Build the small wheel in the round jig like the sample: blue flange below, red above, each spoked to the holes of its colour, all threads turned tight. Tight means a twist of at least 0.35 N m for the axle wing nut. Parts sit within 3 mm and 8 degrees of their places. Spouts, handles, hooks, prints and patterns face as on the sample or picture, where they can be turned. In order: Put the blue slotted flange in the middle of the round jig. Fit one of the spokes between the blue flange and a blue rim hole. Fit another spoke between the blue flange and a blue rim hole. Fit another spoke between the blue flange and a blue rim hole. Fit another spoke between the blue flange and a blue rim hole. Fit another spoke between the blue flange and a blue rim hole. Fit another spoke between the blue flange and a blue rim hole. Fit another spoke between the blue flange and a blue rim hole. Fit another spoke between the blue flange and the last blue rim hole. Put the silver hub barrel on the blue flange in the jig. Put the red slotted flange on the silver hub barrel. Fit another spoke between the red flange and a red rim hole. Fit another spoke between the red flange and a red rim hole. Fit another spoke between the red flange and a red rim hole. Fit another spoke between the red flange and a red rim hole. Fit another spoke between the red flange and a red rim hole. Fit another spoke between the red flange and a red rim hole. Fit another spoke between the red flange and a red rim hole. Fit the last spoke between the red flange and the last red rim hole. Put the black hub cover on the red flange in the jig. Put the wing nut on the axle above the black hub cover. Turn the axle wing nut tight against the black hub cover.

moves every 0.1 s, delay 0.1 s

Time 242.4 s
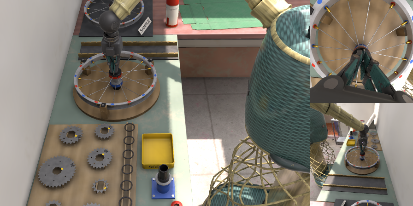C546 R455747543500600500599500488008e541627601

hold
R500500499500511500500
R500500499500522500500e498493493
R500499499501526500500
R500500499500499500500
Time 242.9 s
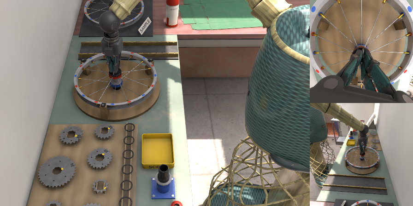C546 R455747543500600500593500464011e541624599

hold
hold
hold
hold
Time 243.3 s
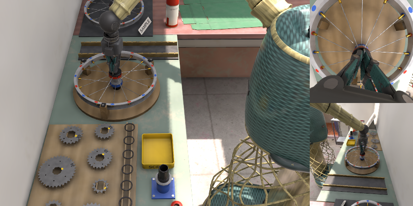C546 R455748543500600500597500474008e541625599

R500500499500507500500
R500500500500513500500
R500500500500510500500
hold
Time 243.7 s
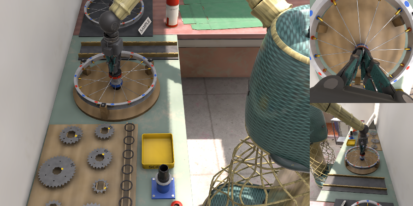C546 R455747543500600500593500464011e541624598

hold
R500500500500503500519
hold
hold
hold
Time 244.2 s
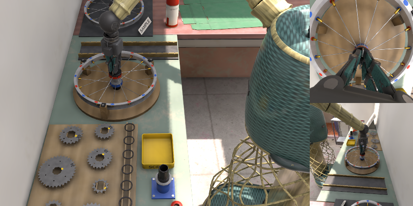C546 R455747543500600500593500463031e541624598

R500499500
R500496500e502500502
R500491499500500500503e503499503
R500483499e506494502
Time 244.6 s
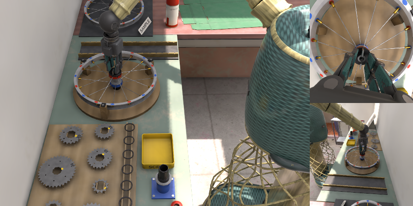C546 R455747543500600500592500462030e541623598

R500474500500500500503e510489502
R501466499e512486501
R501460499500500500503e514484501
R500460499e513485501
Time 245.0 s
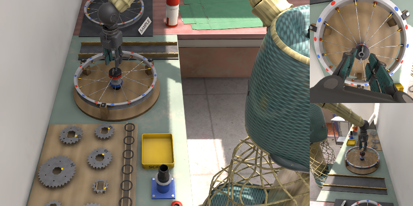C546 R455734543500600500592500462039e547617599

R500462500e513486501
R500468500e510489500
R500474499e508491500
R500483500e504495499
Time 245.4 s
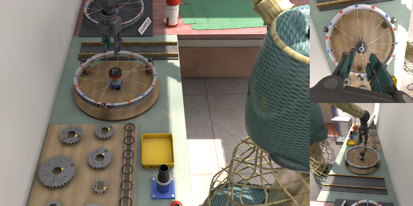C546 R456719543500600500592500462039e552612600

R499491500
hold
hold
hold
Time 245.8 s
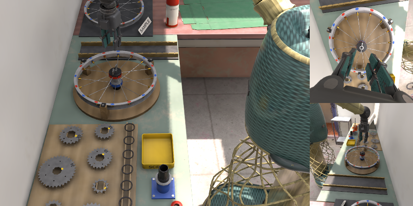C546 R455715543500600500592500462039e552611600

hold
hold
hold
hold
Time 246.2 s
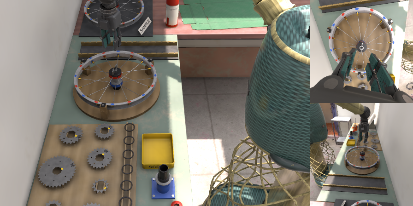C546 R455715543500600500592500462039e552611600

hold
hold
hold
hold
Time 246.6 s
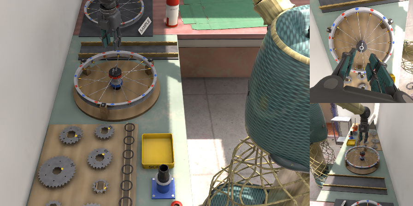C546 R455715543500600500592500462039e552611600

done
